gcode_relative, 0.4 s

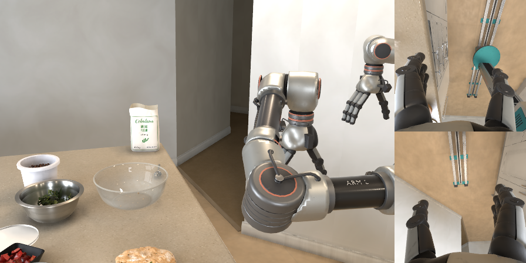R 648 19 259, 0 0 -100, 0 100 0, 126, tips 0 -75 145, 23 74 147, 0 74 147, -23 74 147. L 332 453 212, 0 0 -100, 0 -100 0, 126, tips 0 76 145, 23 -74 147, 0 -74 147, -23 -74 147. Base. Camera -558 961 652, 92 -26 -30, -27 -96 0

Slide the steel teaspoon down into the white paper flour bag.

M100 (base) 20.5 0.0 0.6
